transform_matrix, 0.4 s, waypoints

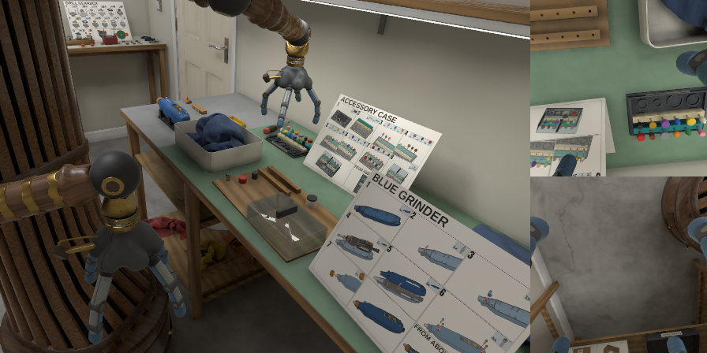R 503 -303 57, 0 0 -100, 0 100 0, 195, tips 0 -110 179, 109 0 179, 0 109 179, -109 0 179. L 590 502 199, 0 1 -100, -100 -5 0, 170, tips 0 95 179, 146 0 157, 0 -95 179, -146 0 157. Base. Camera 903 -734 663, -26 83 -50, 94 34 7
right matrix: -1.000 0.000 -0.003 0.503 0.000 1.000 0.002 -0.303 0.003 0.002 -1.000 0.057; gripper: 0.195; thumb: 0.000 -0.110 0.179; index: 0.109 0.000 0.179; middle: 0.000 0.109 0.179; ring: -0.109 0.000 0.179
left matrix: 0.054 -0.999 0.002 0.590 -0.999 -0.054 0.007 0.502 -0.007 -0.002 -1.000 0.199; gripper: 0.170; thumb: 0.000 0.095 0.179; index: 0.146 0.000 0.157; middle: 0.000 -0.095 0.179; ring: -0.146 0.000 0.157
base: 0.000 0.000 0.000

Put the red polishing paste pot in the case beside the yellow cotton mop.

right matrix: -1.000 0.000 -0.001 0.503 0.000 1.000 0.001 -0.304 0.001 0.001 -1.000 0.056
left matrix: -0.104 -0.995 0.006 0.582 -0.994 0.104 0.018 0.469 -0.018 -0.004 -1.000 0.195; gripper: 0.142; thumb: 0.000 0.084 0.179; index: 0.146 0.000 0.158; middle: 0.000 -0.075 0.179; ring: -0.146 0.000 0.158
base: 0.000 0.000 -0.001
